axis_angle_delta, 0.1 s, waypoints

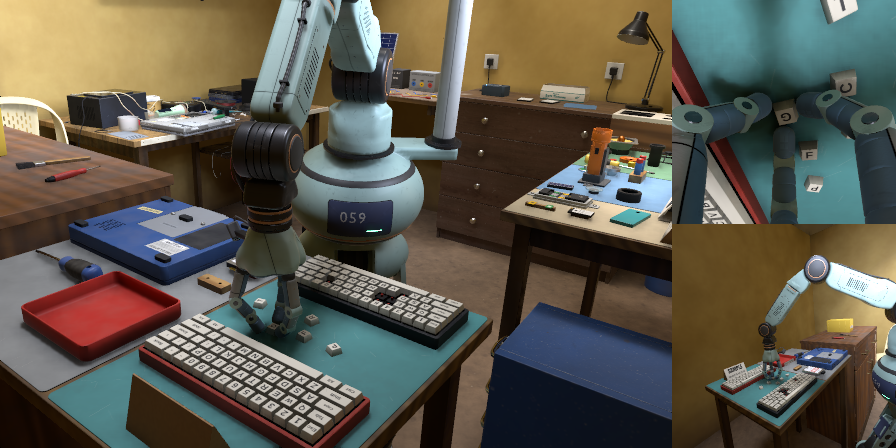R 532 -168 838, 0 1 -100, -17 99 1, 23, tips 0 -19 146, 17 9 147, -17 10 147. Base. Camera 1238 -121 1257, -93 5 -35, 5 100 3

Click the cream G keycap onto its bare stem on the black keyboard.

position: 0.0 0.0 0.1; rotation: -0.19 -0.13 0.97 0.8; gripper: 1.6; thumb: 0.0 0.5 0.0; index: -0.5 -0.3 0.0; middle: 0.4 -0.3 0.0
base: -0.1 0.1 0.0
